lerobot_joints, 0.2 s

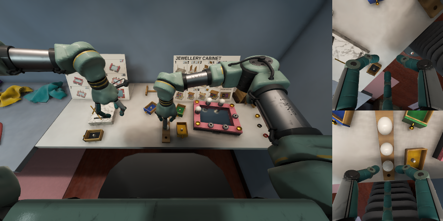R joints 93 13 -102 105 -118 93 8, 430 2 894, 0 0 -100, -57 -82 0, 43, tips 0 -30 147, 25 14 147, -26 15 146. L joints 116 48 -115 120 -105 92 -71, 423 233 987, 0 0 -100, -35 -94 0, 46, tips 0 31 146, 26 -15 146, -27 -15 146. Torso joints 349. Base. Head 0 50. Camera 103 2 1379, 64 0 -77, 0 -100 0
{"right_j1.pos": 93.4, "right_j2.pos": 13.5, "right_j3.pos": -102.1, "right_j4.pos": 105.5, "right_j5.pos": -118.1, "right_j6.pos": 93.4, "right_j7.pos": 8.3, "right_grip.pos": 30, "right_thumb_x.pos": 0.0, "right_thumb_y.pos": -29.7, "right_thumb_z.pos": 146.8, "right_index_x.pos": 25.3, "right_index_y.pos": 14.4, "right_index_z.pos": 146.6, "right_middle_x.pos": -26.1, "right_middle_y.pos": 15.1, "right_middle_z.pos": 146.3, "left_j1.pos": 116.4, "left_j2.pos": 48.1, "left_j3.pos": -114.9, "left_j4.pos": 120.0, "left_j5.pos": -105.0, "left_j6.pos": 92.3, "left_j7.pos": -71.0, "left_grip.pos": 32, "left_thumb_x.pos": 0.0, "left_thumb_y.pos": 31.3, "left_thumb_z.pos": 146.2, "left_index_x.pos": 26.5, "left_index_y.pos": -15.1, "left_index_z.pos": 146.4, "left_middle_x.pos": -26.8, "left_middle_y.pos": -15.4, "left_middle_z.pos": 146.2, "t1.pos": 349.3, "forward.pos": 0.0, "left.pos": 0.0, "turn_left.pos": 0.0, "pan.pos": -0.1, "tilt.pos": 50.0}

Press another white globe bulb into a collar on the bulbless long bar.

{"right_j1.pos": 93.0, "right_j2.pos": 13.4, "right_j3.pos": -102.3, "right_j4.pos": 105.3, "right_j5.pos": -118.4, "right_j6.pos": 93.1, "right_j7.pos": 8.4, "right_grip.pos": 31, "right_thumb_x.pos": 0.0, "right_thumb_y.pos": -29.9, "right_thumb_z.pos": 146.9, "right_index_x.pos": 25.6, "right_index_y.pos": 14.5, "right_index_z.pos": 146.7, "right_middle_x.pos": -26.1, "right_middle_y.pos": 15.0, "right_middle_z.pos": 147.2, "left_j1.pos": 116.4, "left_j2.pos": 48.1, "left_j3.pos": -114.9, "left_j4.pos": 120.1, "left_j5.pos": -105.0, "left_j6.pos": 92.3, "left_j7.pos": -71.0, "left_grip.pos": 32, "left_thumb_x.pos": 0.0, "left_thumb_y.pos": 30.8, "left_thumb_z.pos": 146.2, "left_index_x.pos": 27.2, "left_index_y.pos": -15.8, "left_index_z.pos": 146.3, "left_middle_x.pos": -26.9, "left_middle_y.pos": -15.6, "left_middle_z.pos": 146.1, "t1.pos": 349.4, "forward.pos": 0.0, "left.pos": 0.2, "turn_left.pos": 0.0, "pan.pos": -0.2, "tilt.pos": 50.0}
